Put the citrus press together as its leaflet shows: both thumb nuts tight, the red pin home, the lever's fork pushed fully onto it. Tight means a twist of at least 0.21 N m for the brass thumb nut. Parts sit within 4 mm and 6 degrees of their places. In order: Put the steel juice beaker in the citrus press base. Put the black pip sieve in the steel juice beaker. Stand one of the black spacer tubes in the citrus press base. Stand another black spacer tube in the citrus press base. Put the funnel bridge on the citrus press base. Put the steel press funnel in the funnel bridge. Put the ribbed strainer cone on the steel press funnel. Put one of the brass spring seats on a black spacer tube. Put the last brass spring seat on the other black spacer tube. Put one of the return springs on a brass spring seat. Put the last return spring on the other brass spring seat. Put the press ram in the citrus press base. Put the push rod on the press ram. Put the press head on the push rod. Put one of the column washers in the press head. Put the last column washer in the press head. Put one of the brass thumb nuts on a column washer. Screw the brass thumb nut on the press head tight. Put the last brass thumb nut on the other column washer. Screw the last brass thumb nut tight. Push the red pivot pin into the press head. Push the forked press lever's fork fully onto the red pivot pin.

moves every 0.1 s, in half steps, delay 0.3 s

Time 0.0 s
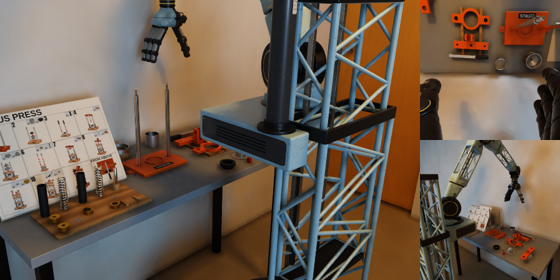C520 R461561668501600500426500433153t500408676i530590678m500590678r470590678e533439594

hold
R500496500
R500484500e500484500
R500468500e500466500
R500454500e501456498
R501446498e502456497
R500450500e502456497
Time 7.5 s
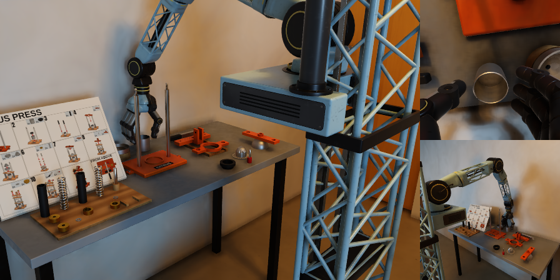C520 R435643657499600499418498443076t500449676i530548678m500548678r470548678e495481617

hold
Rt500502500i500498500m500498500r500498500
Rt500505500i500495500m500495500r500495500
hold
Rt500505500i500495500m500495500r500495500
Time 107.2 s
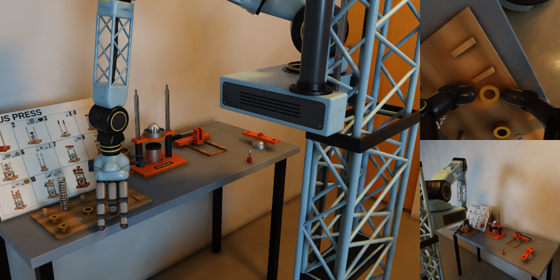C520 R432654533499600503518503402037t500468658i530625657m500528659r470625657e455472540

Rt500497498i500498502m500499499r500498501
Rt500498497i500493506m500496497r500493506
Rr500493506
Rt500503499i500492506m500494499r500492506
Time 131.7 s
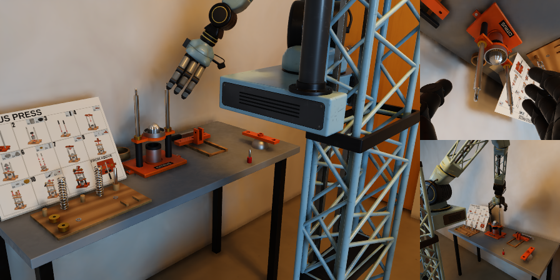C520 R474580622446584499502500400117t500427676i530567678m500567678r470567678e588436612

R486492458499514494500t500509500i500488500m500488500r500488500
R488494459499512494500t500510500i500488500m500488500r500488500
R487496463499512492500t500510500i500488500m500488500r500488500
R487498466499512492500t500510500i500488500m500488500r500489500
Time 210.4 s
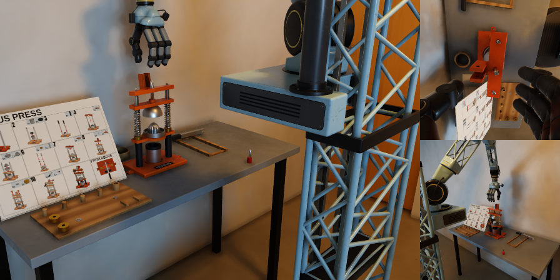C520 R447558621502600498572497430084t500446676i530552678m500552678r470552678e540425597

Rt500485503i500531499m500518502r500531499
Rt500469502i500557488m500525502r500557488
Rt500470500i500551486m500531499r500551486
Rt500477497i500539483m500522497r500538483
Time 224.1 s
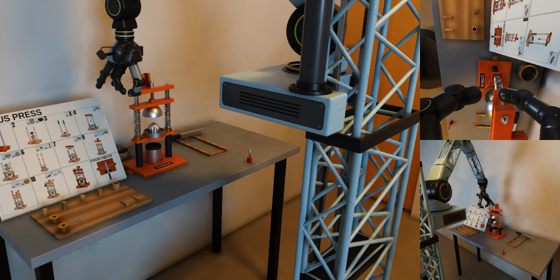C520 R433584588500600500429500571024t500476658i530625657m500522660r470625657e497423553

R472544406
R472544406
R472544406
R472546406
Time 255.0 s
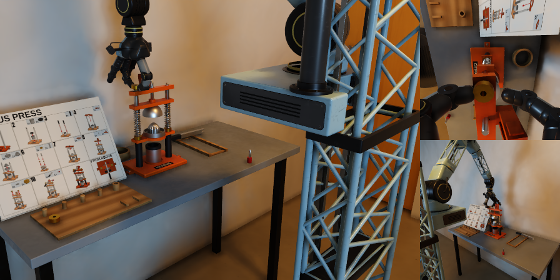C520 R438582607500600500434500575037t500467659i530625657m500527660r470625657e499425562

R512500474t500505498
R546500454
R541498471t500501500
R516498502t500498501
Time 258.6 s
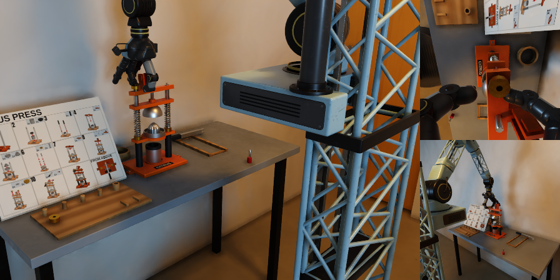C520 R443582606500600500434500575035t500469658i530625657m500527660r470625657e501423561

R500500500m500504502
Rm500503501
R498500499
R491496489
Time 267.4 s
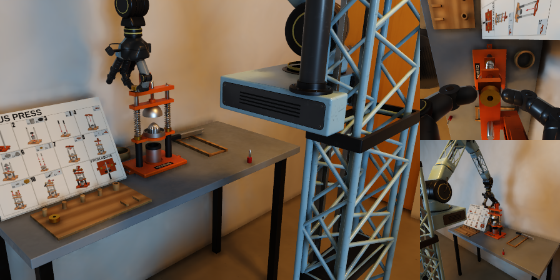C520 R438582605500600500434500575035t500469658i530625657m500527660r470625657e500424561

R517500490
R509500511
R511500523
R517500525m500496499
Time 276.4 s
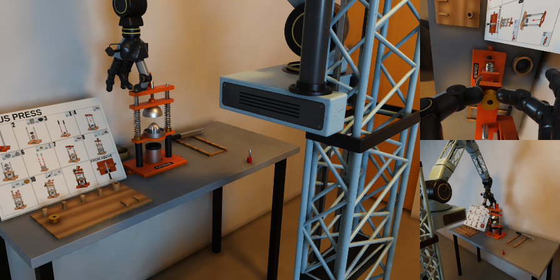C520 R437582603500600501428499569017t500479656i530595676m500519659r470594676e500424561

R515498511500502500500
Rt500506497m500487493
hold
R516500512499504502500t500505497m500488494
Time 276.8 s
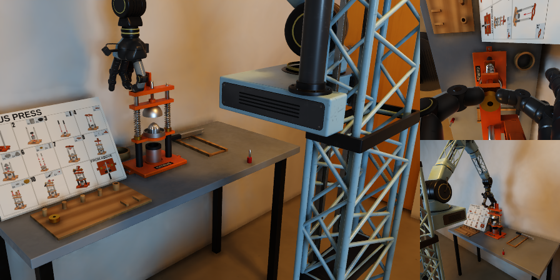C520 R436582603500600500437500577015t500480656i530595676m500518658r470594676e499425559

R516500512499518502500m500489494
R516498512500532500500
R516500512498538499500
R519498511497534500500t500504498m500490495
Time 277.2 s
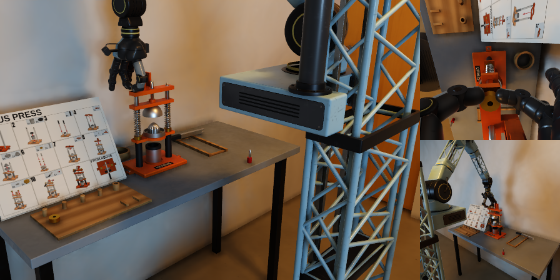C520 R436582603500600500438499579015t500480656i530595676m500518658r470594676e499424559

R520498510499522502500
Rm500492496
R523498509t500502499
Rm500493497
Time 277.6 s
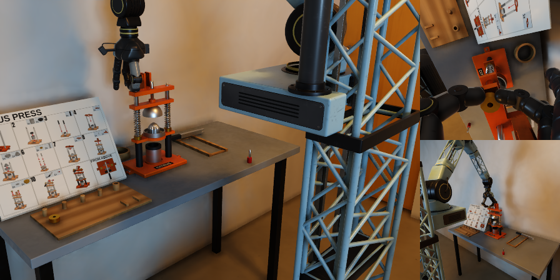C520 R436582604500600500458500591013t500481655i530595676m500517658r470594676e497425557

Rt500501499m500495497
Rt500501500m500498499
Rt500499500m500500499
Rm500501500
hold
Rt500500499m500497499
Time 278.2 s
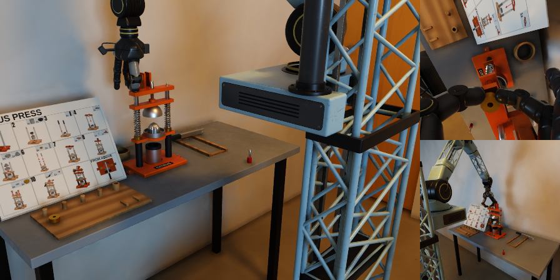C520 R436582604500600501460499591014t500481656i530595676m500518658r470594676e496425556

Rt500499499m500499498
Rt500494501i500510495m500503499r500509496
R509500501t500489502i500517491m500507499r500513494
Rt500489502i500519489m500508500r500524485
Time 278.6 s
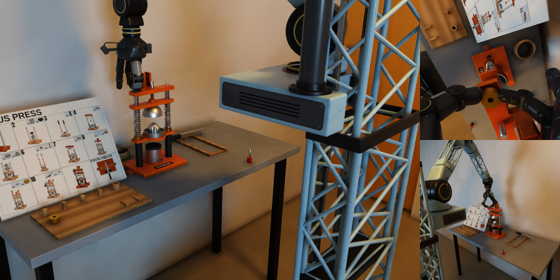C520 R437582604500600501461499592022t500477656i530595676m500522659r470594676e497425556

Rt500493501i500516489m500507501
Rt500499500i500511491m500502501r500519485
Ri500510492r500510492
R500500500i500507494m500498501r500505496
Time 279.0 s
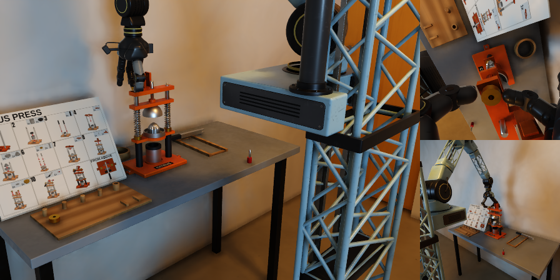C520 R438582605500600500461500592038t500468658i530612667m500529659r470612667e497424557

R500500503
Rr500499501
Ri500503497
hold
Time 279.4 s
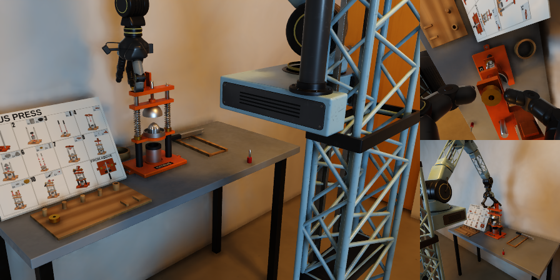C520 R438582605500600500461500592039t500468658i530624658m500530660r470626656e498424557

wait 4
R501500498500482500500
R501500498500462500500
R500500500500448500500
R500498500500438500500
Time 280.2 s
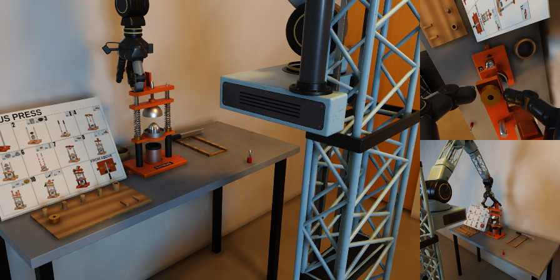C520 R438582605500600500460500592038t500468658i530622659m500529660r470625657e498425557

R501498498500434500500
R501500498500432500500
R503500500500434500500
R502500501500438500500
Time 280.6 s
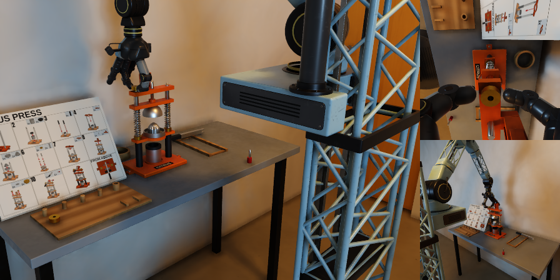C520 R438582605500600500430500572038t500468658i530622659m500529660r470625657e500424561

R501500498500448500500
R501500498500462500500
R500500500500480500500e500500500
hold
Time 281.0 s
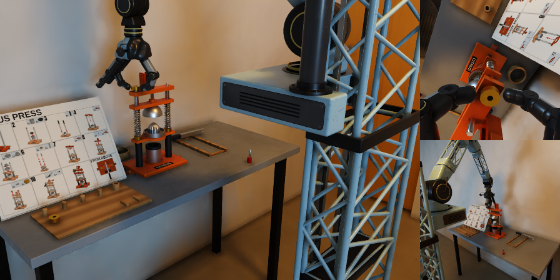C520 R439582604500600500404500529038t500468658i530622659m500529660r470625657e504424567

hold
hold
Rt500502500i500502498m500498500
Rt500505500m500495500
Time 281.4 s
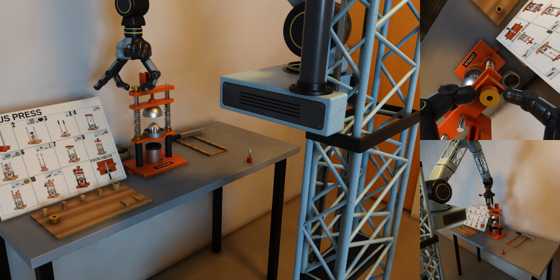C520 R439582604500600500401500511038t500468658i530622659m500529660r470625657e504424568

R500502500t500509500m500491500
Rt500511500i500503497m500489500
Rt500501499i500503497m500497498r500499500
Rt500504497i500500499m500491495r500497503
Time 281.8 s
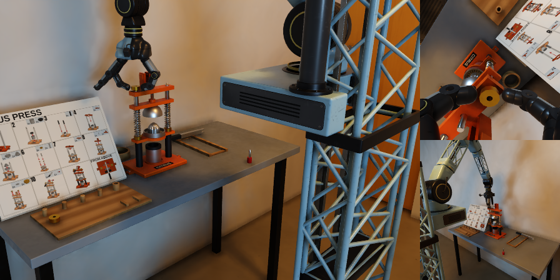C520 R439582604500600500401500512033t500470658i530621660m500526660r470625657e504424568

Rt500510494i500497502m500482489r500494505
Rt500514492i500494504m500477486r500492506
Ri500495504m500479488r500490508
Rt500515493i500497502m500476487r500493505
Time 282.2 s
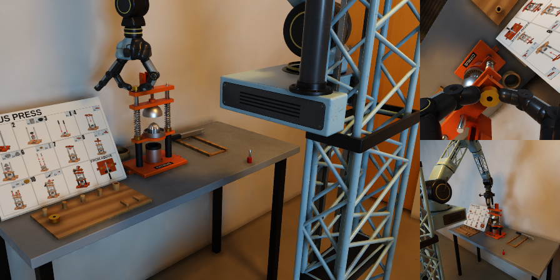C520 R439582604500600500401500512024t500475657i530619662m500521659r470623658e504424568

Ri500498501r500496502
hold
Ri500496503r500501499
Ri500494503
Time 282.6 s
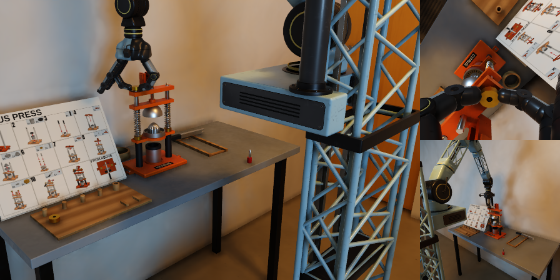C520 R439582604500600500401500512021t500476657i530610669m500520659r470609670e504424568

hold
Ri500500499
hold
hold
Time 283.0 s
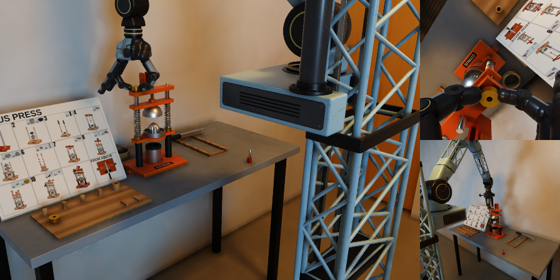C520 R439582604500600500401500512021t500476657i530605672m500520659r470603673e504424568

hold
hold
R501496498
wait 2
R500496500500516500500
R500496500500534500500
R500496500500548500500t500514493m500477488r500505497
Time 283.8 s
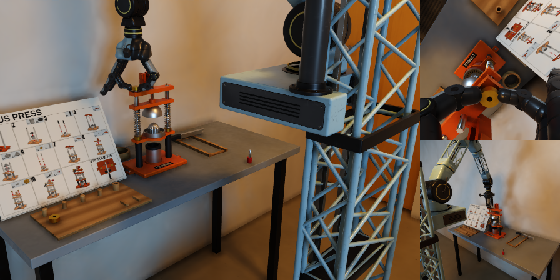C520 R439582604500600500401500512021t500476657i530601674m500521659r470603673e504424568

R500496500500556500500
R502498504500550500500
R505498506500536500500
R505498506500520500500t500510495m500481489
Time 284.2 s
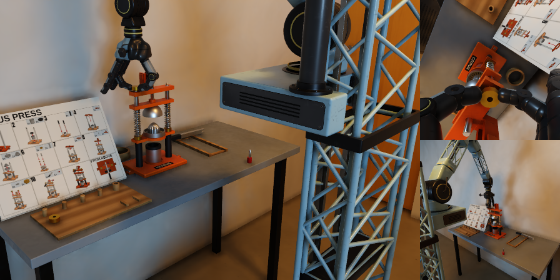C520 R438582604500600500405500532021t500477657i530601674m500520659r470603673e503424565

R507498507t500509495m500482490
Rt500508496
Rm500483491
R507498507500504500500t500507496m500484491
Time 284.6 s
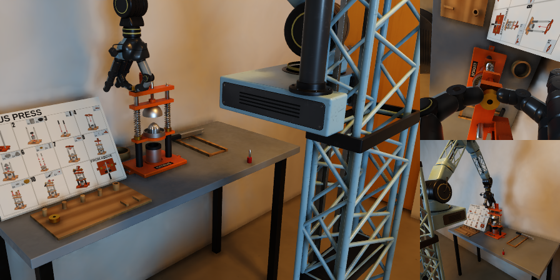C520 R438582603500600500418500557017t500479656i530601674m500519659r470607671e501424562

R507498507500518500500m500484492
R509498509499534502500m500485492
R509498509499538502500
R510498510500534500500t500507497
R512498511498522499500
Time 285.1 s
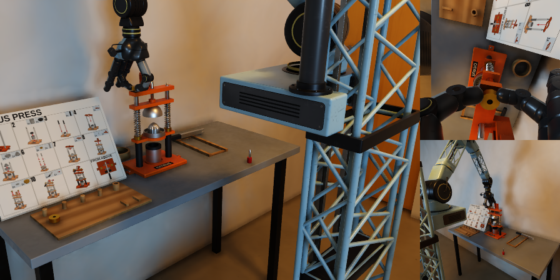C520 R437582603500600500421500561018t500478657i530601674m500519660r470608671e500424561

hold
Rm500486492
Rt500505497m500487493
R515498511500506500500m500488493
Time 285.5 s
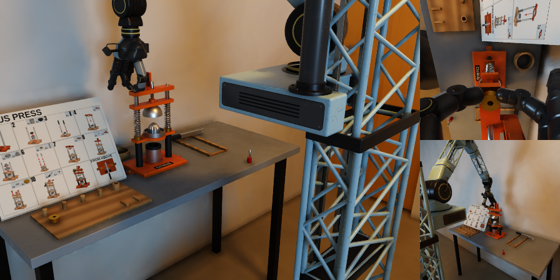C520 R437582603500600500436500576016t500479656i530601674m500519659r470608671e498425559

R515498511499520502500
R515498511499534502500t500504498
R516498512500538500500m500489494
R517498510500536500500
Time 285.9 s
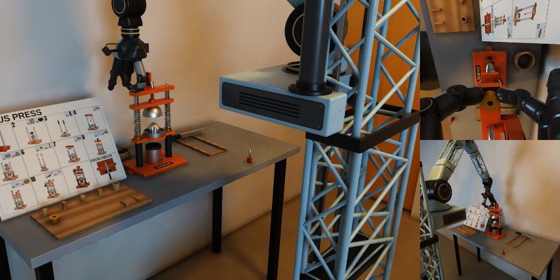C520 R437582603500600500437500577016t500479656i530601674m500518659r470608671e498425558

R520498510499524502500
Rt500502499m500491495
hold
Rt500501499m500492495
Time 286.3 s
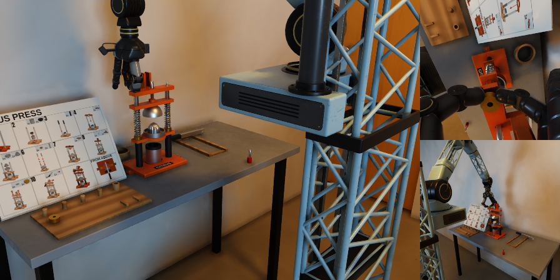C520 R436582604500600501457500590014t500481656i530601674m500517659r470608671e496425556

Ri500505497m500494497
Rt500501500i500502499m500498499
Rt500499500i500500501m500500501
Ri500499500m500499500
Rt500500499m500497498
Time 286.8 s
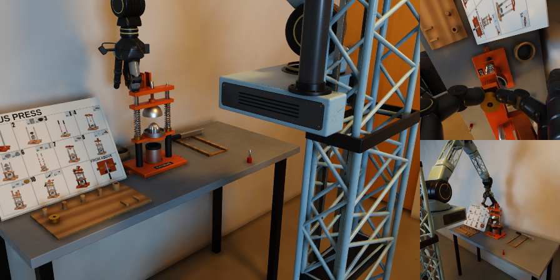C520 R436582604500600500460500591014t500480656i530602674m500518659r470608671e496425556

Rm500498498
R510500503t500498500i500505497m500500498r500503498
Rt500493501i500511493m500504498r500507495
Rt500489503i500515490m500507499r500514489
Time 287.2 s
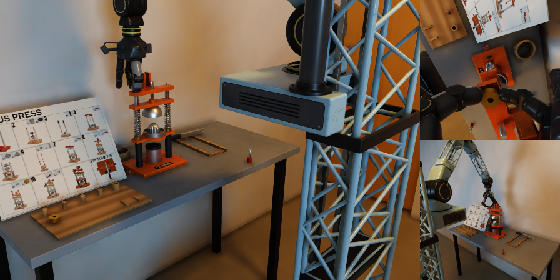C520 R437582604500600500460500592021t500478656i530601674m500522661r470608670e497425556

Rt500488502i500515489m500507499r500512490
Rt500495501i500513490
Rt500499500i500509493m500501501r500505495
Ri500506495r500505495
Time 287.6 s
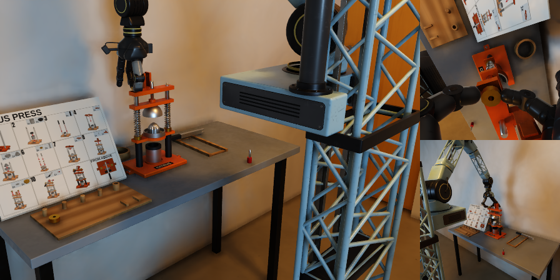C520 R438582605500600500461500592031t500472657i530610669m500526659r470615665e497425556

hold
Rt500501500r500505496
hold
Rr500505496
Rr500501498
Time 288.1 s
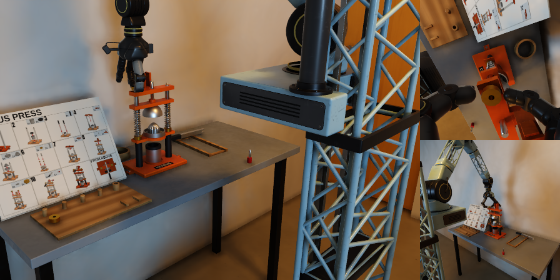C520 R438582605500600500461500592039t500467658i530624658m500530660r470620661e497424556

hold
Rr500501499
Rr500505496
Rr500505496
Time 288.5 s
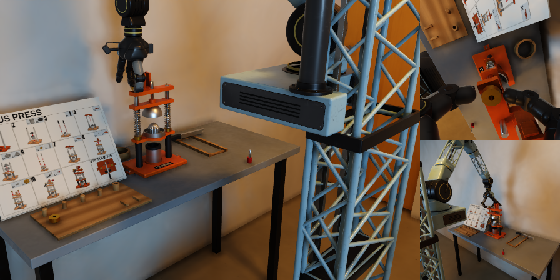C520 R438582604500600500461500592039t500468658i530624658m500530660r470624657e497424556

R502502501
hold
hold
hold
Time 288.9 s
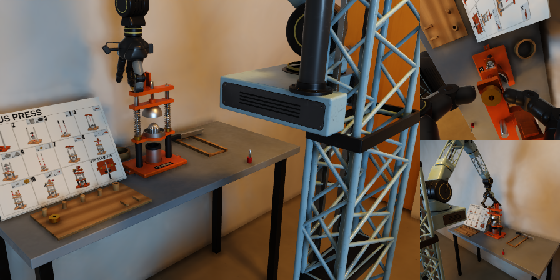C520 R438582604500600500461500592039t500468658i530624658m500530660r470625657e497424556

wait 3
R500498500500482500500
R500498500500462500500
R500500500500446500500
R500500500501438498500
